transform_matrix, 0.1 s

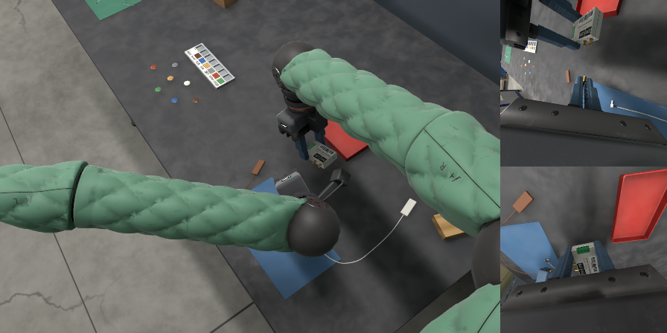R 843 -445 77, -18 -16 -97, 65 -76 0, 39. L 747 -401 79, 73 8 -68, -58 -45 -68, 5. Camera 344 -375 802, 53 7 -84, 0 -100 -9
right matrix: 0.734 0.654 -0.184 0.843 0.635 -0.757 -0.156 -0.445 -0.241 -0.002 -0.970 0.077; gripper: 0.039
left matrix: 0.356 -0.581 0.732 0.747 -0.892 -0.445 0.080 -0.401 0.279 -0.681 -0.677 0.079; gripper: 0.005

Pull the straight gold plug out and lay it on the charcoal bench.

right matrix: 0.754 0.654 -0.056 0.864 0.653 -0.756 -0.046 -0.457 -0.072 -0.001 -0.997 0.073; gripper: 0.029
left matrix: 0.423 -0.666 0.614 0.753 -0.862 -0.505 0.046 -0.403 0.279 -0.549 -0.788 0.070; gripper: 0.000
